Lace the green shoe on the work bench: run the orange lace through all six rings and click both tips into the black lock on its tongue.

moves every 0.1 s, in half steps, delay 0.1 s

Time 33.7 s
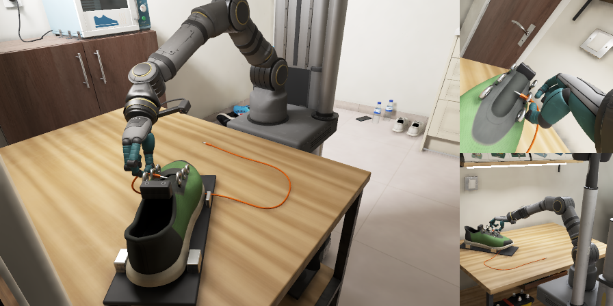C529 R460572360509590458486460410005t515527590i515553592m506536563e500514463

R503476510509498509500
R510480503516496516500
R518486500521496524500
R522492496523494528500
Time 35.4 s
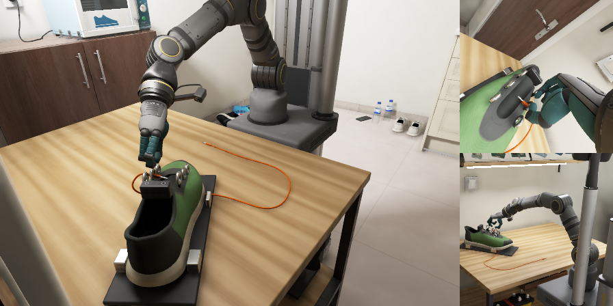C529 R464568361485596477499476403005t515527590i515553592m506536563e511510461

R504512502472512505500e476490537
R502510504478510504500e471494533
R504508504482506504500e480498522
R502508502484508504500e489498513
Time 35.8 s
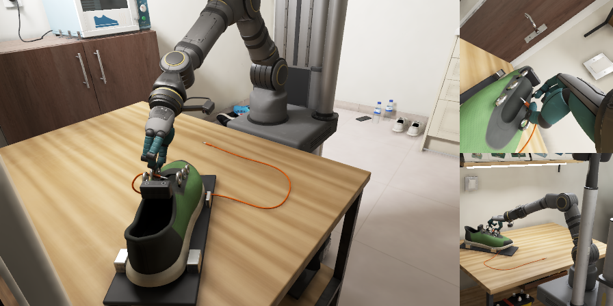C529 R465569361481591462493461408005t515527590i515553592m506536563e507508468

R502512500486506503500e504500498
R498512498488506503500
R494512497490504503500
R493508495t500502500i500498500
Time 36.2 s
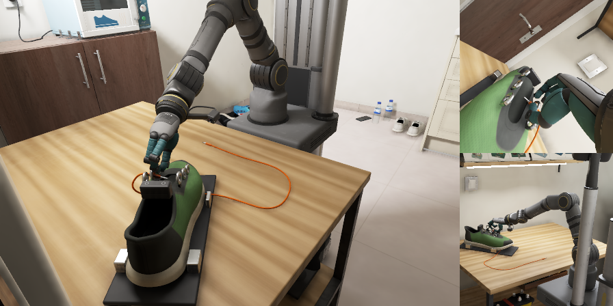C529 R466571361477587456491453412005t515527590i515553592m506536563e507508468

R494508497t500502499i500498499m500500499
R496506496t500501500i500498500m499500500
Rt500502499i500497499m500500499
R498502498t500506497i501494497m500500498e505502493
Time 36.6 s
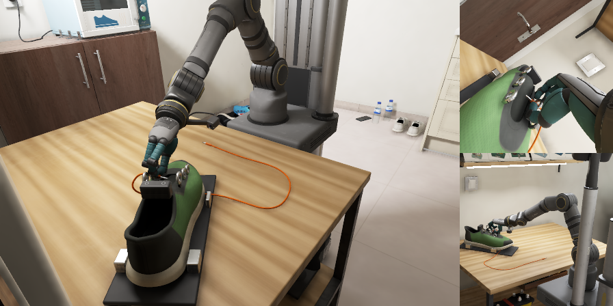C529 R465573360476585454490450414003t515528590i515551591m505536562e508508466

Rt501510495i502491495m500500497e505502493
Rt501507497i501494497
R498500500i501495498m500500497
Rt501506498i501494498
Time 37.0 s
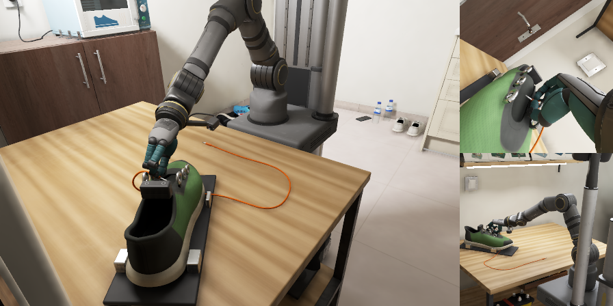C529 R465573360476585454490450414000t515532588i516547589m505536559e508508465

Rm500500497
Rt500507497i501493497
Rt500509496i501492496m500500497
hold
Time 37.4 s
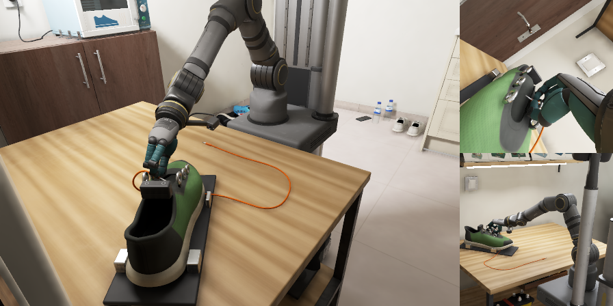C529 R465573360476585454490450414000t515532589i516547590m505536556e508508465

Rt501509496m500500498
R500502498502498496500t501508496m500501498
R500502498503496492500t501507496i502493496
R504502498504492483500t500506497i501493497m500501499
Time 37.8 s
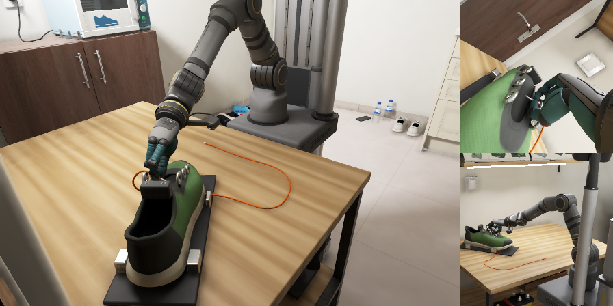C529 R465573360477586454490451414000t515533589i516547591m505537554e508508466

R504498498506488477500i501494497
R504496498507484471500
R502494498507484469500t501505497i501495497
R506496501509484469500t501505498
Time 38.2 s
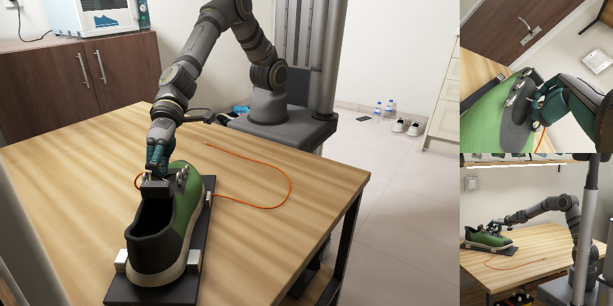C529 R466573359490589456490455411000t514532590i516546591m505538553e501510468

R508498501509484471500t501504498i500496498
R510498503508486475500
R510500503506490483500t501503498i501497498
R508498501503496490500
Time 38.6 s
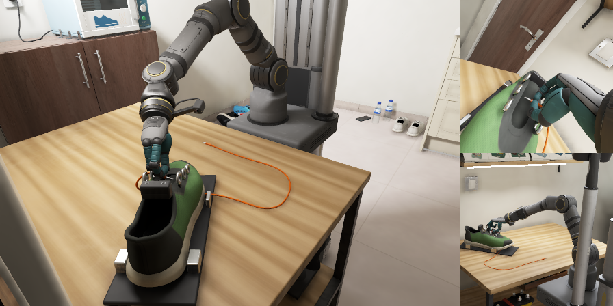C529 R468573360510591460491461408000t515532590i516546591m505538553e500513465

Ri501498499
hold
R500500502500500500500t500504498i500497498
hold
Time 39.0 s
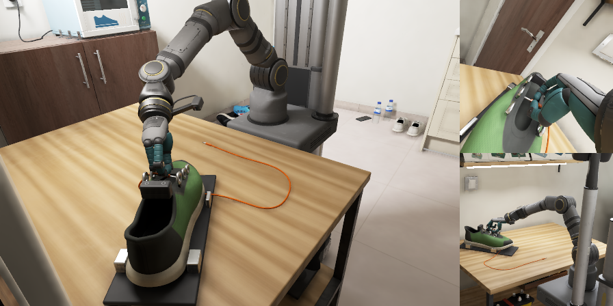C529 R470573360515591462491463408000t515532590i516546591m505538553e500513465

Ri500496498
hold
Rt501505498
R502496500500496498500
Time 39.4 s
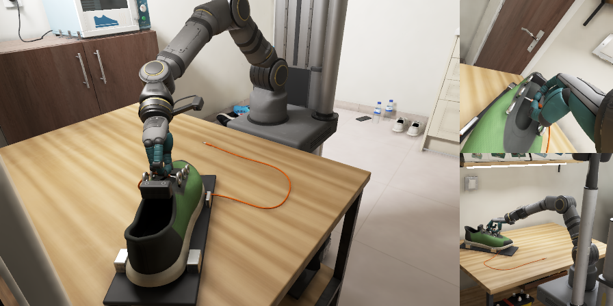C529 R470573360515591462491463408000t515532590i516546591m505538553e500513465

R504492500500494496500
R506490499499492494500
R506492499t501504498
R506496499t501503499i501497499m500500501
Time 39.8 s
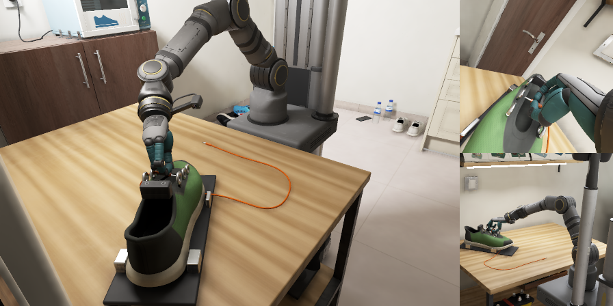C529 R471572360518591462493463407000t515532590i516546591m505538553e500513464

R506500501
R508502501m500500502
R510502501t500502499i500498499
R512500499t500501499m500500502
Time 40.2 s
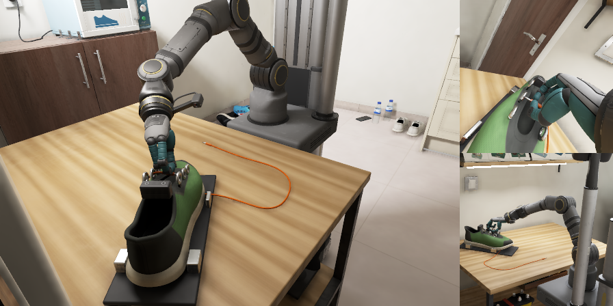C529 R472572360519591463494463407000t515532590i516546591m505538554e500513465

R514500501i499499499m500499503
R514500501m500499503
R510500501t500501500i500501500m500500503
Ri500499500m500500502
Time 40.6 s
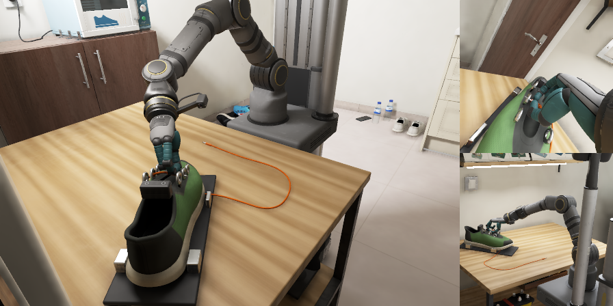C529 R474572360519591462494463407000t515532590i516546591m505537557e501512465

Rt500502499i500498499m500500501
R500500500m500500499
hold
Rt500501499
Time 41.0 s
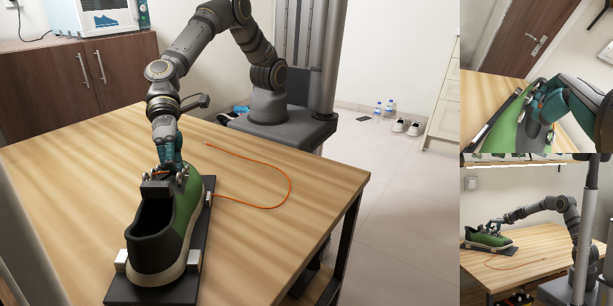C529 R475572360519591462494463407000t515533590i516547591m505537558e501512465

hold
Ri500499500
Rt500501500
Rt500499500i500501500
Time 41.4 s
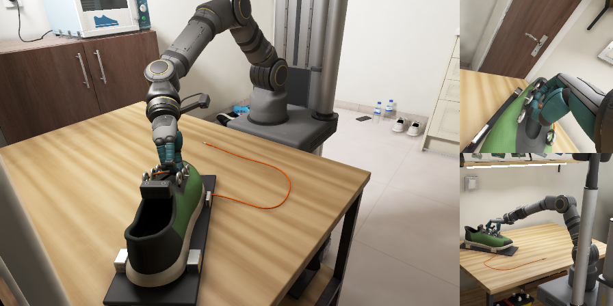C529 R475572360519591462494463407000t515532590i516546591m505537557e501512465

Ri500502500
Rt500498500i500503500
Rt500497500i499503500
Rt500496500i499503500
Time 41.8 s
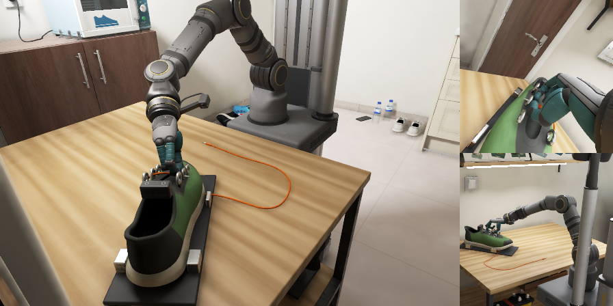C529 R475572360519591462494463407000t515531590i516548592m505537557e501512465

hold
hold
hold
Ri500501500m500500502
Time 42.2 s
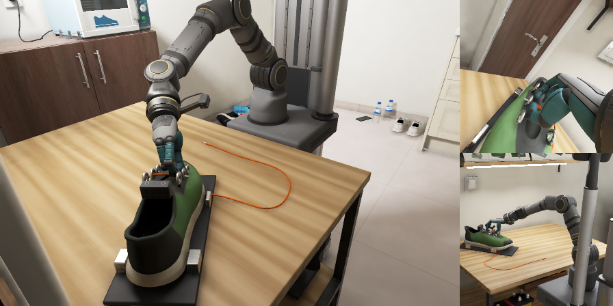C529 R475572360519591462494463407003t515528590i515551592m505537557e501512465

hold
hold
Rm500500502
hold
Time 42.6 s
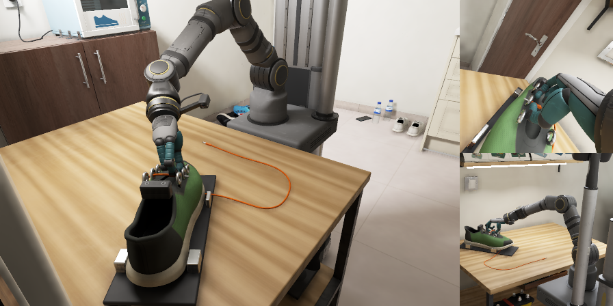C529 R475572360519591462494463407004t515527590i515552592m505537559e501512465

Rm500500502
Rm500500502
hold
hold
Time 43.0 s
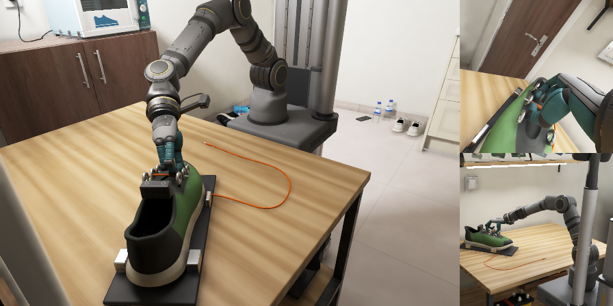C529 R475572360519591462494463407004t515527590i515552592m505536561e501512465

hold
hold
hold
hold
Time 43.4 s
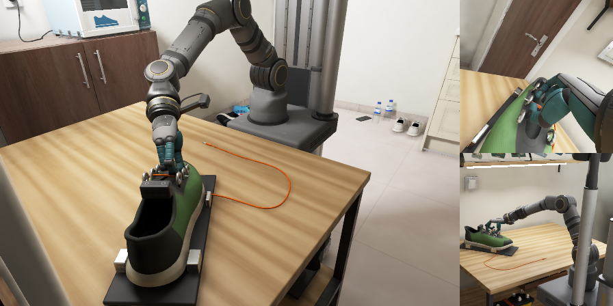C529 R475572360519591462494463407004t515527590i515552592m505536562e501512465

hold
hold
hold
hold
